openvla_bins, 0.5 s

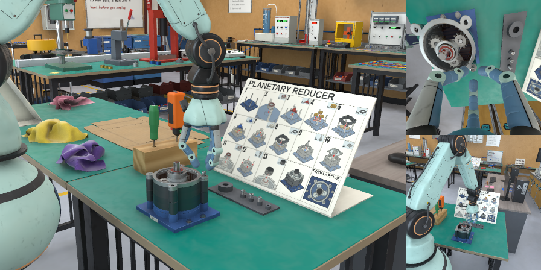R 5 61 968, 0 96 27, 100 -1 5, 21, tips 0 -19 146, 16 9 147, -16 9 146. Base. Camera 452, 0 -96 -27

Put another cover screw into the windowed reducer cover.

196 124 145 128 128 128 38 128 128 128 128 128 128 128 128 128 128 128 128
